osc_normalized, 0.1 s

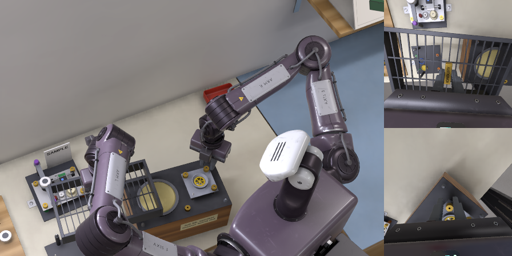R 392 -103 178, 0 0 -100, -93 -36 0, 21. L 485 213 246, 0 0 -100, -41 -91 0, 14. Base. Camera -234 713 1802, 38 -44 -82, -69 -72 7

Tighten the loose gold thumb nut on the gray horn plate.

[-0.030, 0.052, -0.001, 0.000, 0.000, 0.000, 0.61, -0.001, 0.002, 0.000, 0.000, 0.000, 0.000, 1.00, 0.000, 0.000, 0.000]
